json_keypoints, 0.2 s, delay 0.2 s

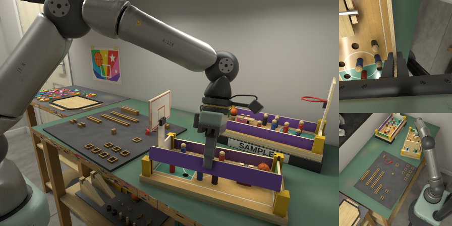R 361 -441 948, -29 -7 -96, -93 -22 29, 5. Base. Camera -37 -621 1221, 76 56 -33, 60 -80 1
{"arm": {"points": [395.4, -433.4, 1062.5, 372.7, -438.6, 944.2, 349.5, -444.0, 951.5]}, "base": [0.0, 0.0, 0.000]}

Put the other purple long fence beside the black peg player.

{"arm": {"points": [372.2, -438.2, 1064.5, 370.5, -438.9, 944.1, 351.1, -443.4, 946.0]}, "base": [0.0, -0.1, 0.000]}
